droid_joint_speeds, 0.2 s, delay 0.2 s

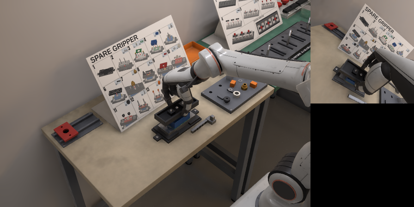R joints -6 -22 126 -16 45 -5, 504 61 95, 0 1 -100, 100 3 0, 33, tips 21 29 177, 21 103 178, 9 64 89, -14 61 79, -31 60 72. Torso joints 345. Base. Camera -169 690 942, 58 -46 -67, -65 -76 -4

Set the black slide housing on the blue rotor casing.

[-0.01, 0.00, 0.04, 0.01, -0.05, 0.03, 0.87, 0.000, 0.000, 0.000, 0.000, 0.000, 0.000, 0.000, 0.000, 0.000, 0.000, 0.000, 0.000, 0.000, 0.000, 0.000, 0.000, 0.000, 0.000, 0.00]
